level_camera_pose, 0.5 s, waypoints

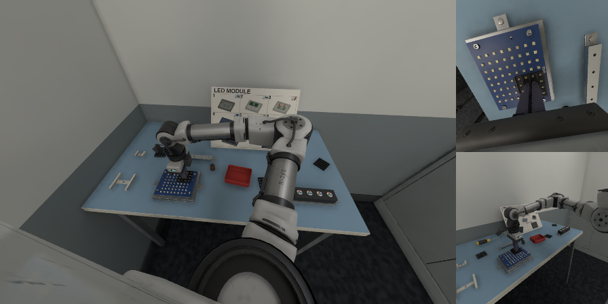R -185 533 375, 0 100 0, 8 0 100, 3. Base. Camera 578, 0 72 69, 100 0 0
R454633344500600500508500600003 B500500500

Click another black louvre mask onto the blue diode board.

R450628348500600500524500597007
